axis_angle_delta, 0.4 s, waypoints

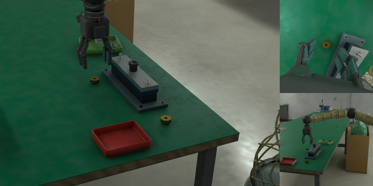R 906 -67 85, 0 0 -100, -97 -24 0, 71. Base. Camera 1086 1313 716, -21 -86 -47, -98 21 4

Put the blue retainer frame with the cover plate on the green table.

position: -5.8 2.7 5.1; rotation: 0.50 0.86 -0.11 0.4; gripper: 7.9
base: 0.0 0.0 0.0
